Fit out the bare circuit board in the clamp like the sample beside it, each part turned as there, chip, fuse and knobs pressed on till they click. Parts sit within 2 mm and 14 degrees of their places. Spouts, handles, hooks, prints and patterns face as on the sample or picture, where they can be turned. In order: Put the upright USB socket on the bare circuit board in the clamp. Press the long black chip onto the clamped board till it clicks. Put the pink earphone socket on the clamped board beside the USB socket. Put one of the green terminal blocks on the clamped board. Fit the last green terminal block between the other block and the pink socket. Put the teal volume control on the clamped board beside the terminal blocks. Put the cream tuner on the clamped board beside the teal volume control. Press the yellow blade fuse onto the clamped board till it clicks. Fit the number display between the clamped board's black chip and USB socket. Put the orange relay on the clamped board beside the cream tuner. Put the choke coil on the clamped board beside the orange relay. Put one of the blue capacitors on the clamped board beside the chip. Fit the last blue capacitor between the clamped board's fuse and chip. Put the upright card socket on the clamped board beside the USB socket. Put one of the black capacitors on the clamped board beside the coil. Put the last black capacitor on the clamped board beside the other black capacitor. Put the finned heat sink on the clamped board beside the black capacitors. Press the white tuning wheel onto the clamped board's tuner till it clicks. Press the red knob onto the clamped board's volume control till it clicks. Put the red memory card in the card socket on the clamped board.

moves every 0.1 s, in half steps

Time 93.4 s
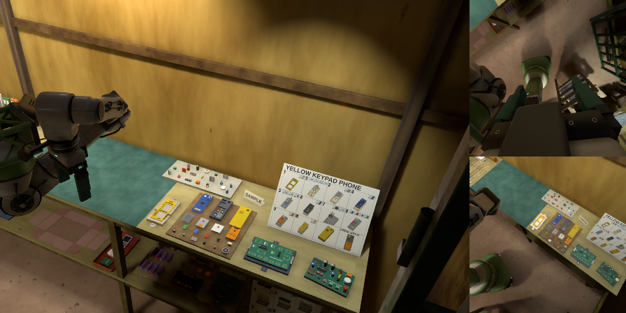C535 R406664438500600500575500434094e413647510

R498458500e500458500
R498448500e498452498
R500444500e498452498
R500450500e498454498
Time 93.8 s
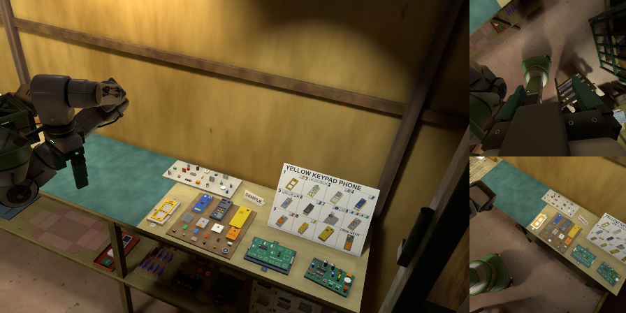C535 R406655438500600500575500434094e412637510

R500458500e500458500
R500460500e500458500
R500458498e500458500
R500460500e500458500
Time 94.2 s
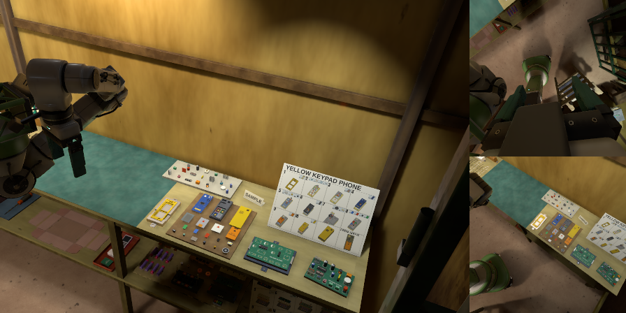C535 R406646438500600500575500434094e412628510

R500468500e504464502
R500484500e504478502
hold
hold
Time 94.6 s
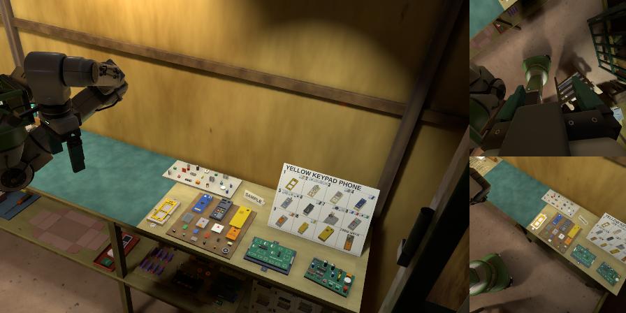C535 R406642438500600500575500434094e413624510

hold
hold
hold
B501500500
B506500501
